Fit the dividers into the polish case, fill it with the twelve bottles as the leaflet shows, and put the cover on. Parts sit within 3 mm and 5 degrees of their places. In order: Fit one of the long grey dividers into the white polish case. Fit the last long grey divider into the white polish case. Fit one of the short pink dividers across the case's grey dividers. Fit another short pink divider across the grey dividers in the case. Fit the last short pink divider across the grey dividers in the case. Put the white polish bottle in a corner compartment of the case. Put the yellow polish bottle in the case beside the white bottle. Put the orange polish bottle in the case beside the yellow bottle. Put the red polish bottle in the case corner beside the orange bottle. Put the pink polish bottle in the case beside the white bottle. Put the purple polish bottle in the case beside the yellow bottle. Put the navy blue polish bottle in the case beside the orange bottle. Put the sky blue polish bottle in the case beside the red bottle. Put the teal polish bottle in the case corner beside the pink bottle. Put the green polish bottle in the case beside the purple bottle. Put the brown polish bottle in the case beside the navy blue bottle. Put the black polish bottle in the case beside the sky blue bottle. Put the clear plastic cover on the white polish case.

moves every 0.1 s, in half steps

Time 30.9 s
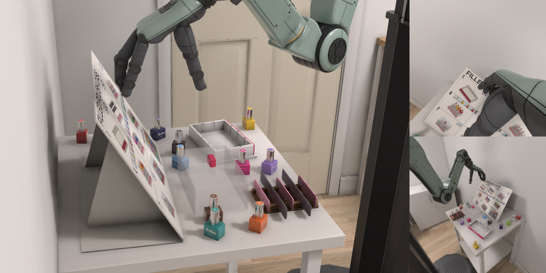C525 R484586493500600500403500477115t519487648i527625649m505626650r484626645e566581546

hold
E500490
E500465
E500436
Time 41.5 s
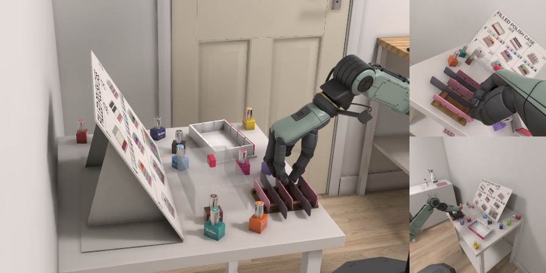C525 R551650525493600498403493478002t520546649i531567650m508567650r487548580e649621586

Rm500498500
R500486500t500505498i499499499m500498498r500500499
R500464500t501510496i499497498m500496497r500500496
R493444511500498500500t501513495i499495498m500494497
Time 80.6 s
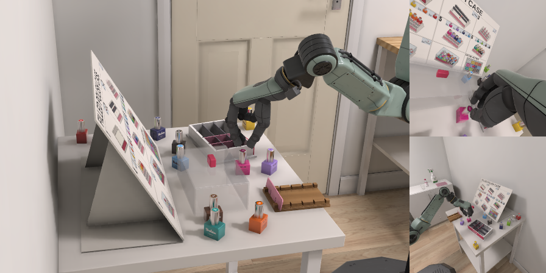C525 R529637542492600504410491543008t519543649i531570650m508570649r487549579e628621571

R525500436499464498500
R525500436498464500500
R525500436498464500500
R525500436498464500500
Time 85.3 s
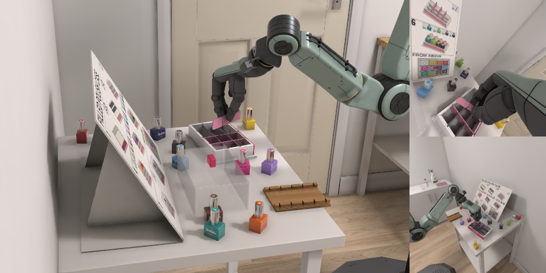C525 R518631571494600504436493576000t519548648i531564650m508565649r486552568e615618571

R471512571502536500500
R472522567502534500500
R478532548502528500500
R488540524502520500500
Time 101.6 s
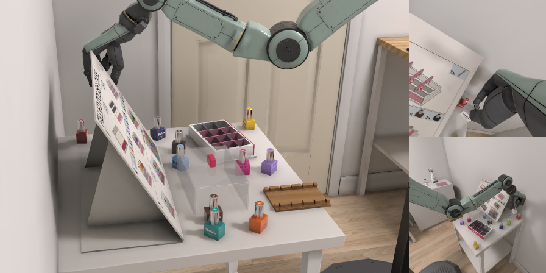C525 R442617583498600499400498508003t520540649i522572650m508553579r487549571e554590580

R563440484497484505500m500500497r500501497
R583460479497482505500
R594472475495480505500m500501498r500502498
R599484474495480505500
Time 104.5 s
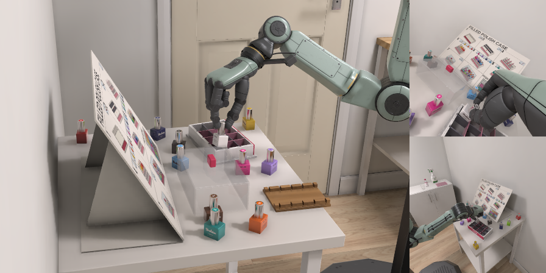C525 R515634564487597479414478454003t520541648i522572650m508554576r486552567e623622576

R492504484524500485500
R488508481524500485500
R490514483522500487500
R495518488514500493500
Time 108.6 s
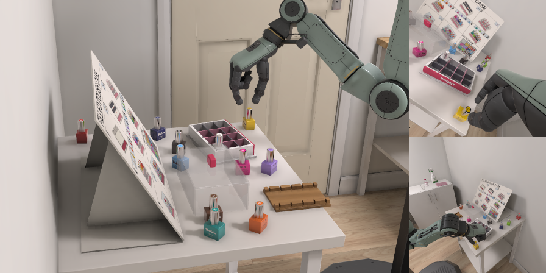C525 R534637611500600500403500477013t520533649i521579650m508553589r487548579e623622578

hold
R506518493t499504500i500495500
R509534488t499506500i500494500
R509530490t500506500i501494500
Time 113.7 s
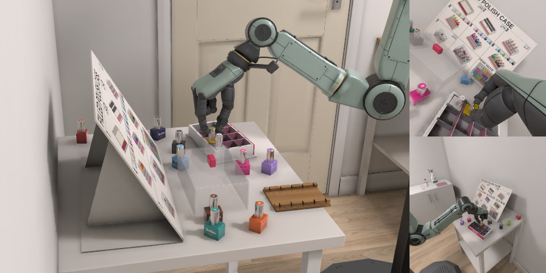C525 R509641570498600500406498465005t519539649i521573651m508554576r487552567e615621577

Rt500499500
Ri500501500
Rt500499500i500501500
Rt500495500i499505500m500500501r500500501
Rt500493500i499507499m500501504r500498506
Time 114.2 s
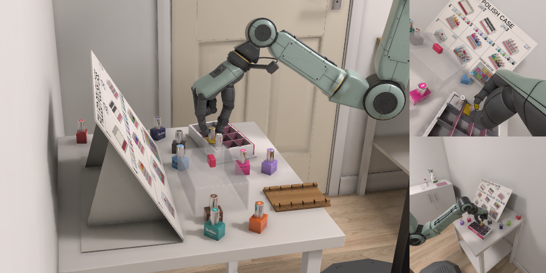C525 R509641570498600500406498465008t519537649i521575651m508554576r487552567e615621577

Rt500496500i499505499m500498508r500497508
Ri500502500m500499505r500497508
Ri500499500m499499507r500499506
Ri500499500m499500506r500500504
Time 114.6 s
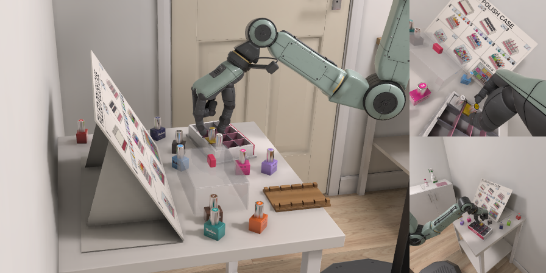C525 R509641570498600500406498465014t519533649i520580650m508553583r487548576e615621577

R500488498500502500500m500499504
R501468494m500500503
R506460477500506500500r500500501
R513468446500510500500
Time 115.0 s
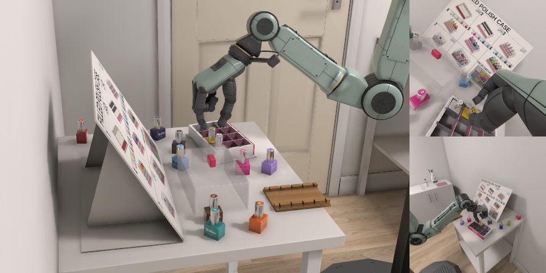C525 R510636568497600500405498468014t519533649i520580650m508552589r487548579e613621576

R521480421500512500500
R526490409500514498500
R527498404499516498500
R525500403498514500500
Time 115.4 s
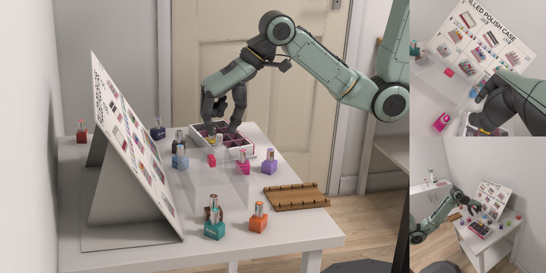C525 R515633548498600500402499478014t519533649i520580650m508552589r487548580e616621573

R525500405498514500500
R525500405498514500500
R525500405500514500500
R525500405500514498500
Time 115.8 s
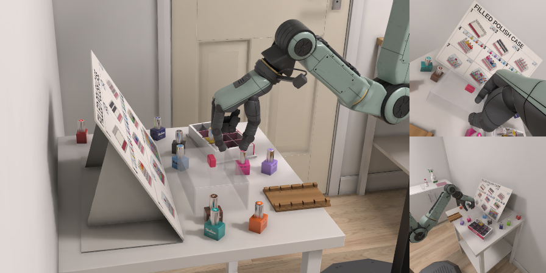C525 R521633527498600501401498489014t519533649i520580650m508552589r487548580e616621569

R525500405499514498500
R525500405498514500500
R525500405498514500500
R524500407499514498500
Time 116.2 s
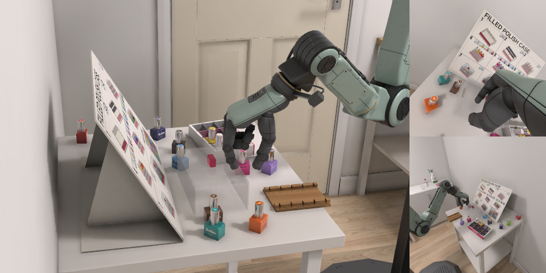C525 R526633506499600501400499501014t519533649i520580650m508552589r487548580e611619561

R522500415499514498500
R520502425498512500500
R516508442498508500500
R510518465500506498500
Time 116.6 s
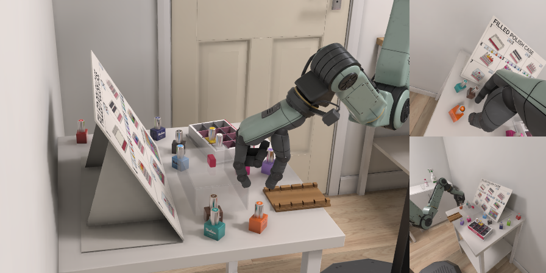C525 R531634489499600500401499510014t519533649i520580650m508552589r487548580e608617551

R504518482
R501510494498500500500
hold
hold
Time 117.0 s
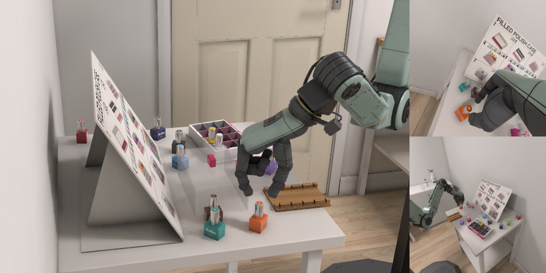C525 R531636487500600500401500512014t519533649i520580650m508552589r487548580e608617550

hold
hold
R499518494t500505500i500496500
R499534487t501506500i501494500
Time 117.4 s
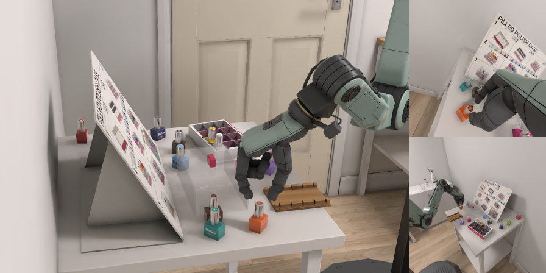C525 R531639486500600500401500512010t519536649i521577650m508552589r487548580e608617550

R498532489t501506500i501494500
R499520496t500506500i500494500
R500510498t500505500i500494500
Rt500503499i500497499
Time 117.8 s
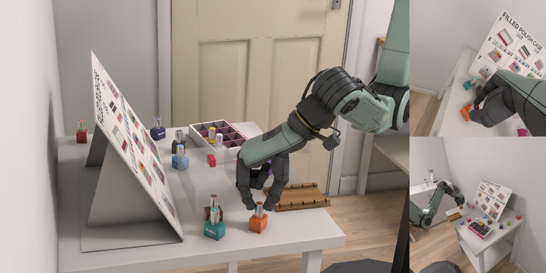C525 R531643485500600500401500512004t519540650i521573651m508552589r487548580e609617550

Rt501506497i501494497m500500498r500500498
Rt501509496i501491496m500500496r500500496
Rt501509497
R500496502m500500496r500500496
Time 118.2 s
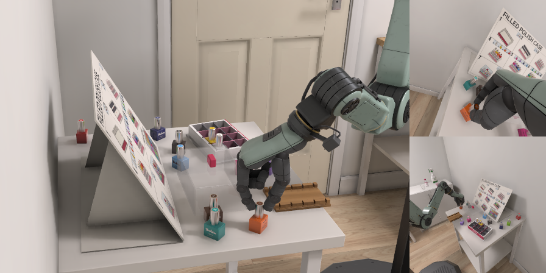C525 R531643485500600500401500512003t519540648i521572650m508553586r487548576e609617551

R500476502i501492498m500500496r500500497
R500454502500498500500m500500496r500500497
R497434514504490501500m500500496r500501497
R493424531506482501500
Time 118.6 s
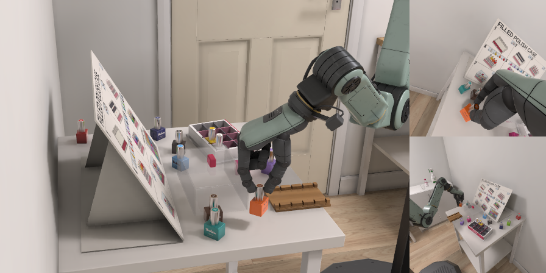C525 R531632487499600501400499506003t519540648i521572650m508553581r487549572e608616549

R487432556505476503500m500500496r500501497
R481446580507474504500
R478462591507474504500m500501497r500501497
R478476593505474503500
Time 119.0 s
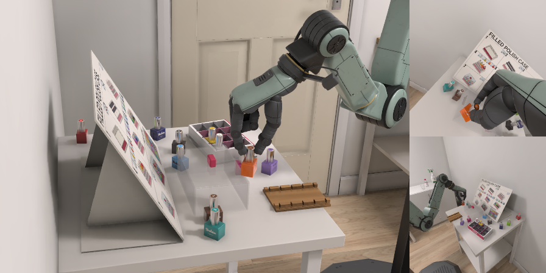C525 R526621505496600505401496486003t519540648i521572650m508554577r487550568e607618555

R477486595507474506500
R477490597507474506500m500500499r500501499
R476494599505474505500
R476496599505476505500
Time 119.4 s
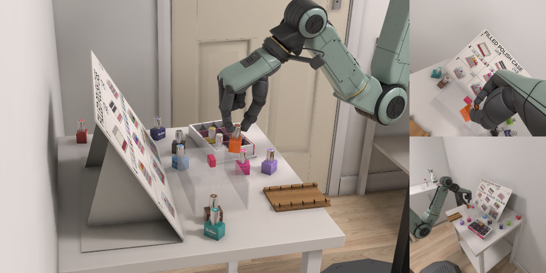C525 R522619524491599507405494468003t519540648i521572650m508554576r487551567e610620566

R479498596507476506500
R480500592507476506500
R479502590505478505500
R479500588503478507500
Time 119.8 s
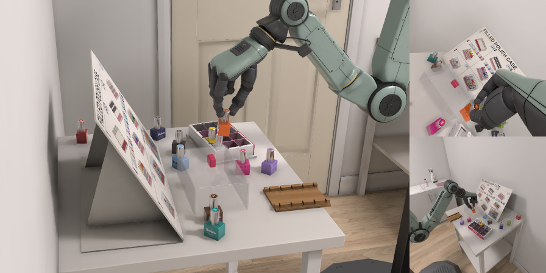C525 R516619547484598508414491449003t519540648i521572650m508554576r487551567e612621572

R479500590504476507500
R478500591505476505500
R478502591505478505500
R480502594504476507500
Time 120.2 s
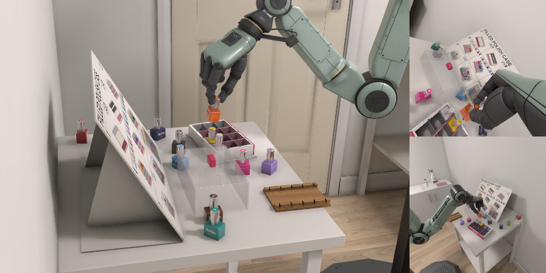C525 R511619568478597507426488434003t519540648i521572650m508554576r487551567e610620577

R483514582503478507500
R488538553501486502500
R494554525502492500500
R498554508
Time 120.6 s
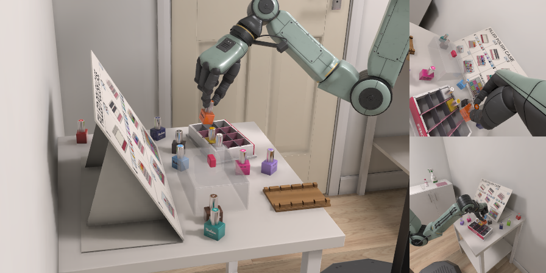C525 R509628578475597505434487426003t519540648i521572650m508554576r487551567e609620581

R500540500
hold
R502502500
hold
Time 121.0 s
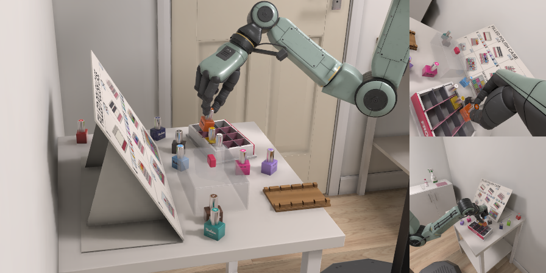C525 R509631578475597506433487427003t519540648i521572650m508554576r487551567e612620580

hold
hold
R500504500501498502500
R500510502501496504500
R502512500
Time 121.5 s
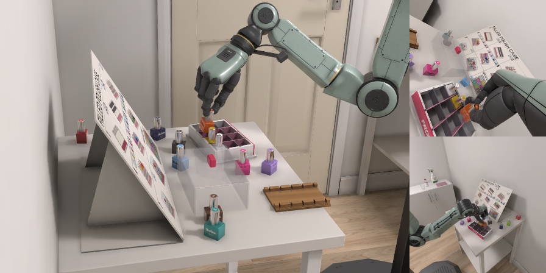C525 R509632578473596506435486425003t519540648i521572650m508554576r487551567e613621580

R502510499
R502506499499500498500
R500504500498500491500
R491504502496500483500
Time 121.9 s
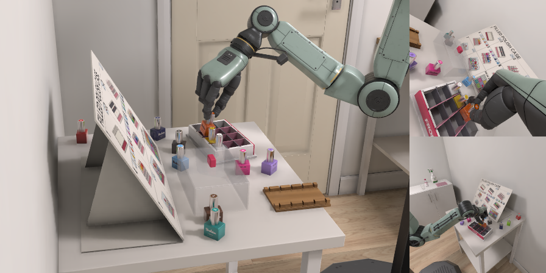C525 R509634578475597505435487425003t519540648i521572650m508554576r487551567e612621580

R481506504494500474500
R478510505492500471500
R481514504494500474500
R489518504497500485500
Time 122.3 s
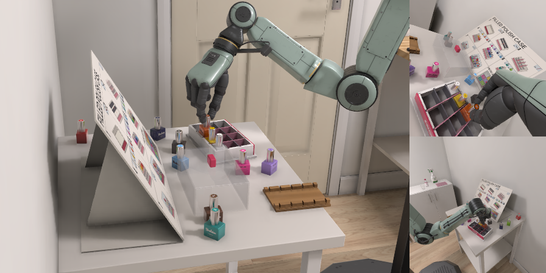C525 R506637579496600500433497426003t519540648i521572650m508554576r487551567e599617583

R496518501
R500518500
R500514500
R500508500
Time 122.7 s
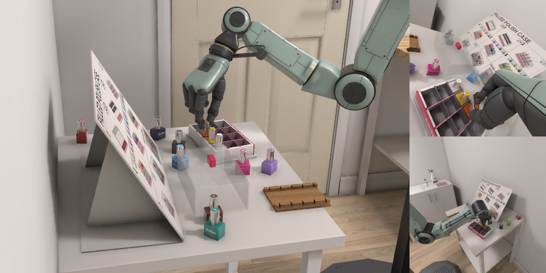C525 R505641579497600500433498426003t519541648i521572650m508554576r487551567e599617583

hold
hold
Rt501504499i501495499
Rt500499500i500499500
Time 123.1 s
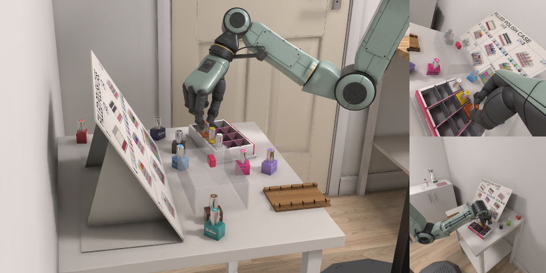C525 R505641579497600500433498426004t520540648i521572650m508554576r487551567e599618583

R500502500i500501500
hold
Rt500499500i500501500
Ri500501500
Rt500495500i499505500
Rt500496500i499504500
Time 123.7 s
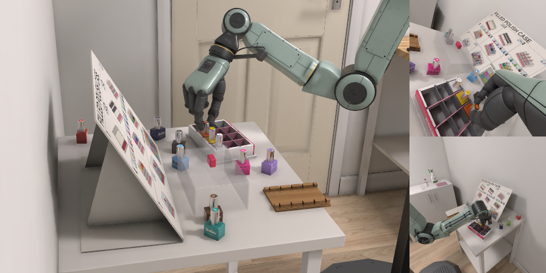C525 R505641579497600500433498426008t519537648i521575650m508554576r487551567e600618583

Ri499503500m500500502r500498504
Ri500501500m500499509r500497507
R498488501m500500507r500497508
R494466501498504500500m500500504r500499507
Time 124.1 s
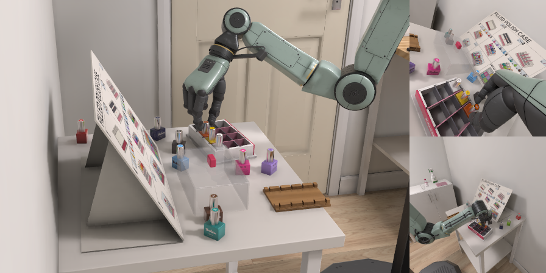C525 R505640579497600500433498426012t519534648i520579650m508553583r487548574e599617583

R470460503496512499500m500498505r500500505
R437468506494520499500m500498505
R412482508492524498500t501499501r500500502
R399494509492526500500m500501502
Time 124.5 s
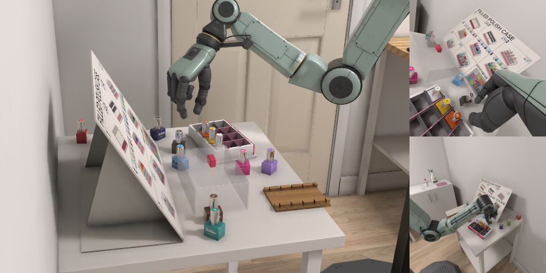C525 R493633580498600496424496436012t519534649i521579650m508551587r487548579e589614586

R397498510491528502500t500499500m500501502
R397498510491530502500
R397498508493530504500
R395500508493530504500
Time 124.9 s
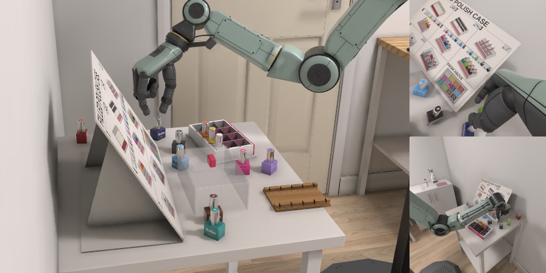C525 R473633582498600490413493452013t520533649i521579650m508552589r487548580e575607588

R397500510493530504500
R397500510493528504500
R397500508492528506500
R399500509492530506500
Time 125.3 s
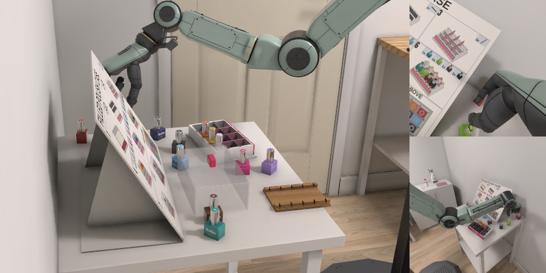C525 R449633583494599485405490472013t519533649i521579650m508552589r487548580e561596588

R406500508494528507500
R416502507496524507500
R437510506497520505500
R460520505497514503500
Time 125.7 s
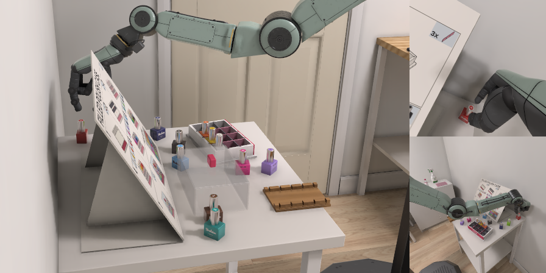C525 R428634585488598482401486493013t519533649i521579650m508552589r487548580e550585588

R479520503499508504500
hold
R500502500501502502500
hold
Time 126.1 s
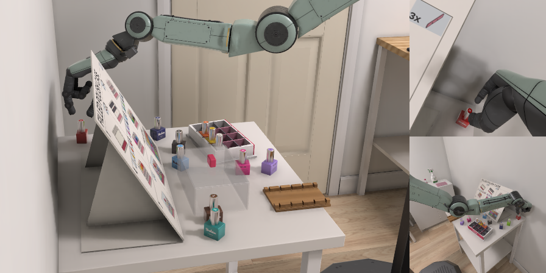C525 R425636585485597482401485497013t519533649i521579650m508552589r487548580e548583588

R500502500
hold
hold
hold
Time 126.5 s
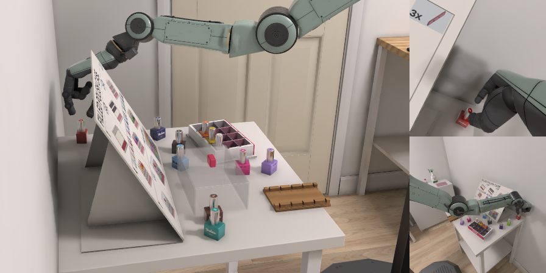C525 R425637585485597482401484497013t519533649i521579650m508552589r487548580e548583588

R500516492t500504500i500496500
R501534486t500505500i500494500
R500532490t500505500i501494500
R501520496t500504500i501494500
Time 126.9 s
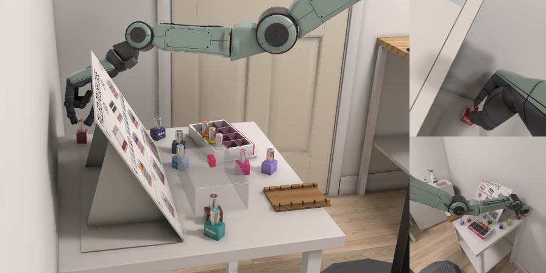C525 R425642583485597482401484497006t520538649i521573651m508552589r487548580e548583587

R500508500t500504500i501494500
Rt500501500i500497499
Rt500505498i501493497m500500498r500501498
Rt501508497i502491496m500499496r500500496
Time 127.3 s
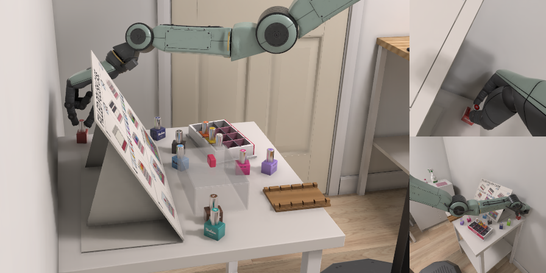C525 R425643583485597482401484497004t520538649i521571650m508552588r487549578e548583587

hold
R500496500t501509498i501492498m500500496r500500497
R502476500498498500500m500500496r500500497
R508454502499496498500m500500496r500500497
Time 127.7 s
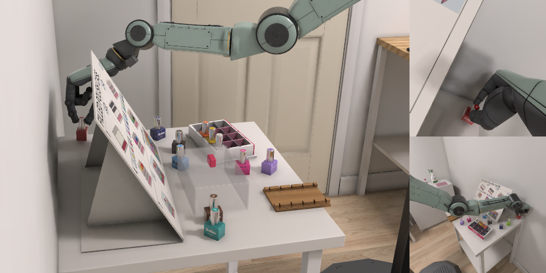C525 R426640584486597481401485496003t520539648i522571650m508552583r487548574e548583587

R526442504497494495500m500500496r500501497
R544440504496492493500m500500496r500501497
R563448505496490493500
R577458506496488493500m500501497r500501497
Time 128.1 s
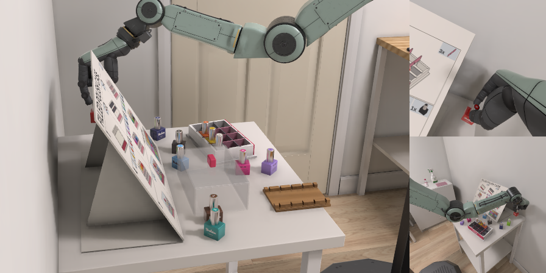C525 R437628584491597478401488490003t520539648i522571650m508552578r487549570e554589589

R591472507496488491500
R597480509494488490500
R601486509495486488500m500502499r500502498
R602492510495486488500
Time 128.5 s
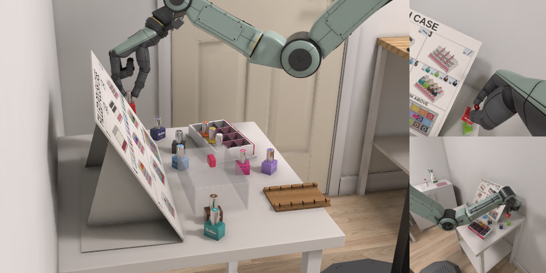C525 R459623586499597475402494481004t520539648i522571650m508554576r486551567e565599591

R602496510495486488500
R603500508495486488500
R603502508496486489500
R603504508496486489500
